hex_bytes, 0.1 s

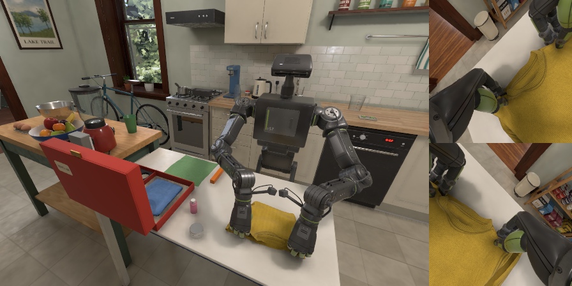R 129 650 516, 13 96 25, -23 28 -93, 0, tips 15 42 125, 21 52 126, 4 51 126, -13 47 121, -28 49 109. L 290 650 452, 12 96 26, 55 -29 78, 1, tips 15 -34 125, 21 -51 126, 6 -50 126, -13 -47 122, -27 -49 109. Base. Camera 1469, 0 45 89, 100 -1 0

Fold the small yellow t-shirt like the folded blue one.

8067DE7C1800800800FFF8008008008008008008008008008008008008008008008058247D181F7FC800FFF800800800800800800800800800800800800800800800800800800
